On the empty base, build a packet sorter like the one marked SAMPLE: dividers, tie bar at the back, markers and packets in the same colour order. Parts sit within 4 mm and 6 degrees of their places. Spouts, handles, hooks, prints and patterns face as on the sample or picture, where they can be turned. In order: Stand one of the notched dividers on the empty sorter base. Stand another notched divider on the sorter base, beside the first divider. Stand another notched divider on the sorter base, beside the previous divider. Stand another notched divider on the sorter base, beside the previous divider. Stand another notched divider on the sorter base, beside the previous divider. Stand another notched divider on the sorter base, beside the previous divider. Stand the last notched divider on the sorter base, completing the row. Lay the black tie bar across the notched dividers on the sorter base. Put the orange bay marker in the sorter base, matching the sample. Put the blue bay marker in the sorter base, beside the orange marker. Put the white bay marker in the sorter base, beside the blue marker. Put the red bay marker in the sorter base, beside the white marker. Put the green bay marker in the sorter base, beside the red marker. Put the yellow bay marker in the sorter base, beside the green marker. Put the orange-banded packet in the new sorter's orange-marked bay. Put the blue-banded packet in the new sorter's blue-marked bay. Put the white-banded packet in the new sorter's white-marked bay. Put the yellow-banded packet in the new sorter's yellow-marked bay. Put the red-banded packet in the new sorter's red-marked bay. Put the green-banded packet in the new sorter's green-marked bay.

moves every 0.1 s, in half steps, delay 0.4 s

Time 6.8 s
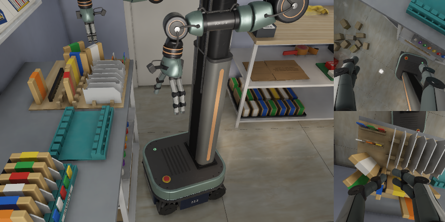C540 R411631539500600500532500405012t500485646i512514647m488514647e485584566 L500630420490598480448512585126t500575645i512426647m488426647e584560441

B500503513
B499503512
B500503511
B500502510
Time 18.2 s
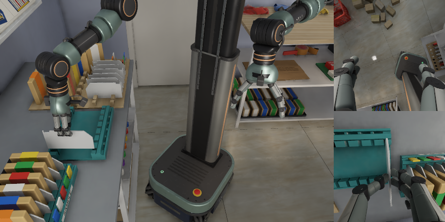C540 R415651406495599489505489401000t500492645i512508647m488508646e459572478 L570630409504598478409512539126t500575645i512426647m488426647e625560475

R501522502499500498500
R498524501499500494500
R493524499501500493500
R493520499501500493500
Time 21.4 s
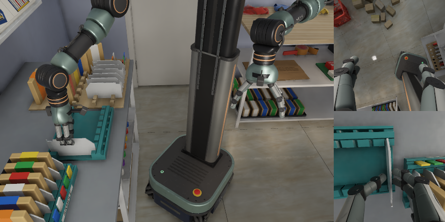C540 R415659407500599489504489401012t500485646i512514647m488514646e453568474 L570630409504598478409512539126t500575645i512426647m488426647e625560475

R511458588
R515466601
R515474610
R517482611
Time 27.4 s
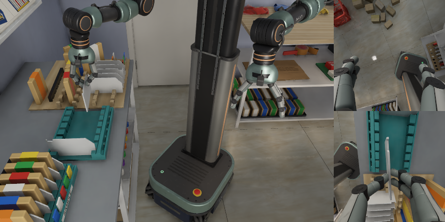C540 R420637452489599498401489505000t500492645i512508646m488508646e472584515 L570630409504598478409512539126t500575645i512426647m488426647e625560475

R487526416497600504500
R487534422499594503500
R488538428499588503500
R491540449498566501500
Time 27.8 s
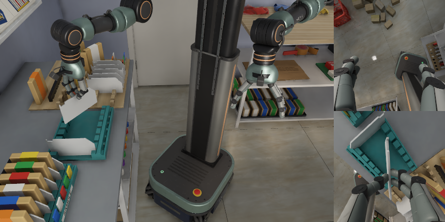C540 R417639434490599505428489569000t500492645i512508646m488508646e468581494 L570630409504598478409512539126t500575645i512426647m488426647e625560475

R495540471498540501500
R500528491498518501500
R502510499
hold
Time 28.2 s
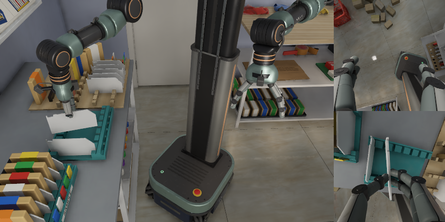C540 R415646418493599510484489598000t500492645i512508646m488508646e460572477 L570630409504598478409512539126t500575645i512426647m488426647e625560475

R501498502500500500500
hold
hold
hold
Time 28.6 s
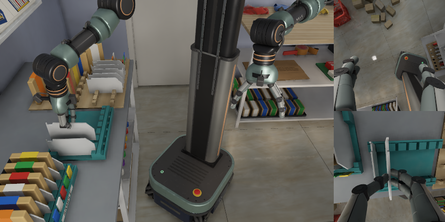C540 R414651415494599510496489599000t500492645i512508646m488508646e458570474 L570630409504598478409512539126t500575645i512426647m488426647e625560475

hold
R500496504
R501496506
hold
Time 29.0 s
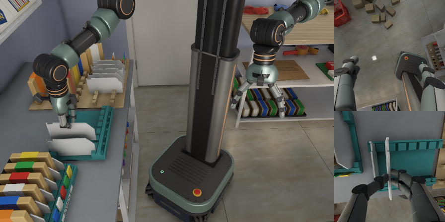C540 R414651415494599511496489599000t500492645i512508646m488508646e458569474 L570630409504598478409512539126t500575645i512426647m488426647e625560475

hold
hold
R503508501
R504516500500502500500t500511495i500490495
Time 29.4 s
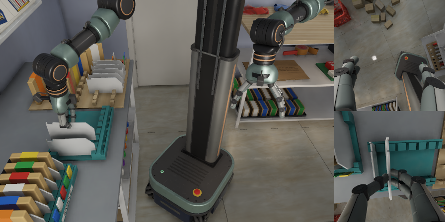C540 R414651416494599511496489599000t500492645i512508646m488508646e458570474 L570630409504598478409512539126t500575645i512426647m488426647e625560475

R506522499
R504522500
R503524501499500498500
R498524501499500494500
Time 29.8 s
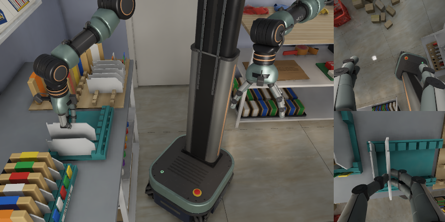C540 R415653416494599511497489599000t500492645i512508646m488508646e457569474 L570630409504598478409512539126t500575645i512426647m488426647e625560475

R494524501499500494500
R493520503499500494500
R495512504
hold
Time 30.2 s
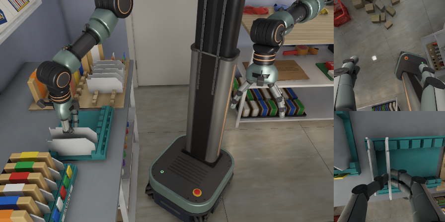C540 R415659415496599511497489599000t500492645i512508646m488508646e454566471 L570630409504598478409512539126t500575645i512426647m488426647e625560475

hold
hold
Rt500509496i500493497m500493497
Rt500503499i500497499m500498499
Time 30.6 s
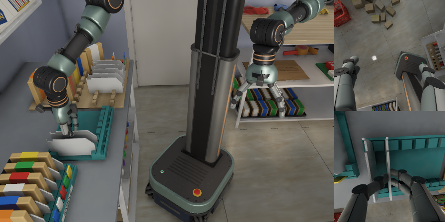C540 R414661415499599510497489599000t500492645i512508646m488508646e450561467 L570630409504598478409512539126t500575645i512426647m488426647e625560475

Rt500499500i500501500m500501500
Rt500498500i500502500m500502500
Rt500497500i500503500m500503500
Rt500496500i500504500m500504500
Ri500503500m500503500
Rt500497500
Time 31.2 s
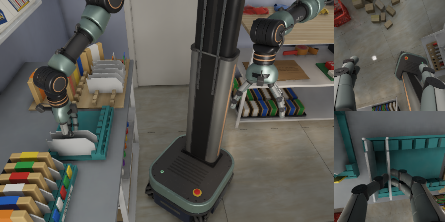C540 R414661415499599510497490599003t500490645i512510646m488510646e450562467 L570630409504598478409512539126t500575645i512426647m488426647e625560475

hold
Ri500501500m500501500
hold
hold
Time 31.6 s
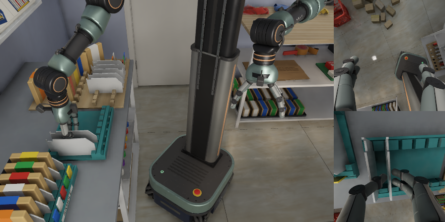C540 R414662415499599510497489599010t500486645i512513646m488513646e450562467 L570630409504598478409512539126t500575645i512426647m488426647e625560475

hold
R501476502
R499456503
R503446516
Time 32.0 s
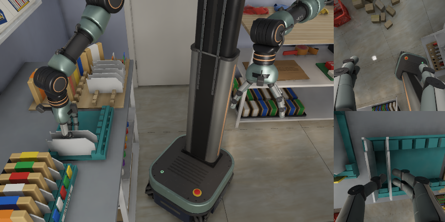C540 R414662415499599510497490599012t500485645i512514646m488514646e450562467 L570630409504598478409512539126t500575645i512426647m488426647e625560475

R505444533
R509458560
R512478585501500497500
R514496604
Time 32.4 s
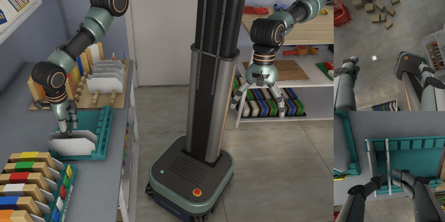C540 R414653417499599510497490599012t500485645i512514646m488514646e455568473 L570630409504598478409512539126t500575645i512426647m488426647e625560475

R512502614
R514504613
R515506615
R515506615
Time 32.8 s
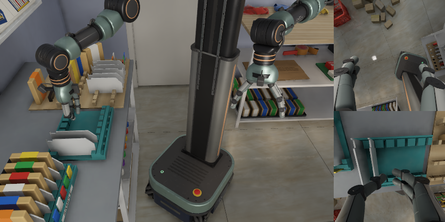C540 R416649431500599510497490599012t500485645i512514646m488514646e462578490 L570630409504598478409512539126t500575645i512426647m488426647e625560475

R515506615
R516504614502498499500
R516504614
R514504613
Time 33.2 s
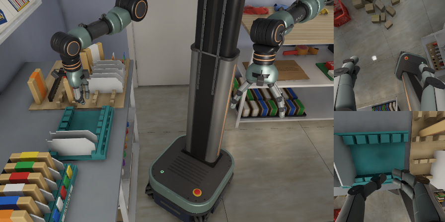C540 R419650455500599510496490599012t500485645i512514646m488514646e466583512 L570630409504598478409512539126t500575645i512426647m488426647e625560475

R515506615
R514506609
R514508604
R512512585
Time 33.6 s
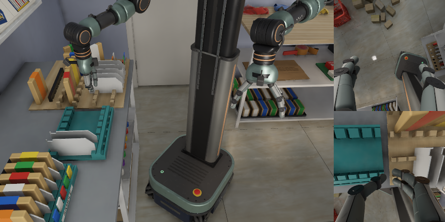C540 R423651478500599511495489599012t500485645i512514646m488514646e467581536 L570630409504598478409512539126t500575645i512426647m488426647e625560475

R507520557
R503518530
hold
R500500500
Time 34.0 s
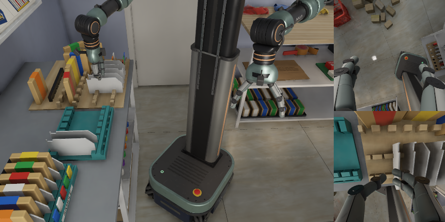C540 R425653499500599511495489599012t500485645i512514646m488514646e464571557 L570629409504598478409512539126t500575645i512426647m488426647e625560475

hold
hold
hold
hold
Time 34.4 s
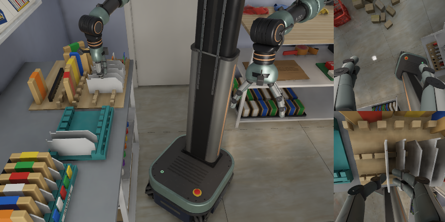C540 R426656503500599511496489599012t500485645i512514646m488514646e464570560 L570630409504598478409512539126t500575645i512426647m488426647e625560475

R501500497
hold
hold
hold
R502512499
